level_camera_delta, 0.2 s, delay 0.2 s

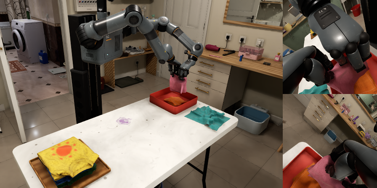R 250 531 1444, 7 100 -7, 73 -1 69, 0, tips 17 42 121, 25 59 124, 6 59 124, -14 43 56. L 305 529 1389, -2 100 3, 72 -1 69, 0, tips 16 -42 122, 24 -58 125, 6 -57 124, -14 -43 56. Base. Camera 735, 2 43 90, 100 -4 0

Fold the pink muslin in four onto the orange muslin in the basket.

R518511517502499497499t502513495i499493498m500492496r500500500 L519511518502500497500t503485494i499512496m500508496r500500500 B500500500
